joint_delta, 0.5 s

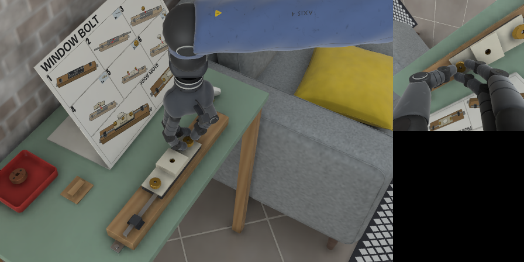R joints -22 117 5 91 -70 23 68, 626 -795 69, 1 -2 -100, 83 55 0, 3, tips 0 -15 174, 15 22 179, -15 0 171. Torso joints 449. Base. Camera 466 -67 992, 12 -62 -77, -98 -19 0

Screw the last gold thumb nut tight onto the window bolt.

R499500501499501501499513t500493500i500506500m500511502 B500500500
